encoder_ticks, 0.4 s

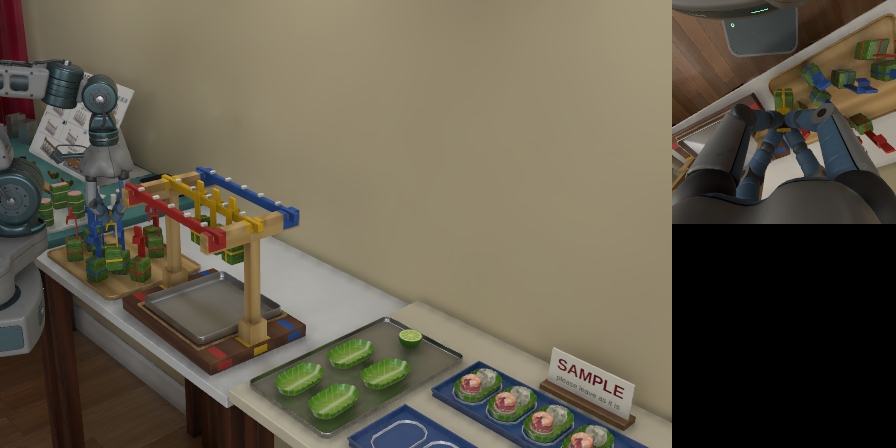R joints -60 65 -30 136 0 73 -47, 330 127 189, 1 0 -100, 75 66 0, 9, tips 0 -14 156, 15 0 156, 0 14 156, -14 0 157. Torso joints 542. Base. Camera 235 -1571 879, 31 87 -39, 95 -32 3
1367,2790,1711,3601,2047,2878,1518,9,0,-14,156,15,0,156,0,14,156,-14,0,157,542,0,0,2048

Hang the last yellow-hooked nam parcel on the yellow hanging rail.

1342,2803,1700,3393,2067,3084,1698,0,0,-8,154,5,0,151,0,4,151,-4,0,151,542,0,0,2048
